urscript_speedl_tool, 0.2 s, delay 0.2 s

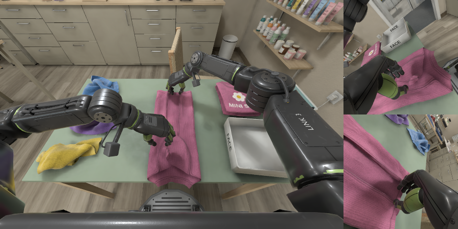R 25 491 537, 5 98 17, -100 4 5, 26, tips 15 27 124, 21 67 125, 4 67 125, -13 67 122, -27 70 110. L -39 422 204, 6 100 0, -99 6 -11, 28, tips 15 -25 124, 21 -68 125, 4 -69 125, -12 -69 122, -28 -71 109. Base. Head 0 52. Camera 522, 0 79 61, 100 0 0

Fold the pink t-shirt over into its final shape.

speedl(in_tool([-0.003, -0.005, -0.068, -0.06, 0.00, 0.21]), a=5) # right
rq_move(183) # right
set_thumb([0.000, -0.005, 0.000]) # right
set_index([0.000, 0.000, 0.000]) # right
set_middle([0.000, 0.000, 0.000]) # right
set_ring([0.000, 0.000, 0.000]) # right
set_little([0.000, 0.000, 0.000]) # right
speedl(in_tool([-0.112, 0.032, -0.029, 0.01, -0.01, -0.30]), a=5) # left
rq_move(175) # left
set_thumb([0.000, 0.000, 0.000]) # left
set_index([0.000, 0.000, 0.000]) # left
set_middle([0.000, -0.005, 0.000]) # left
set_ring([0.000, -0.005, 0.000]) # left
set_little([0.000, 0.000, 0.000]) # left
set_base([0.000, 0.000, 0.00])
set_head([0.00, 0.00])
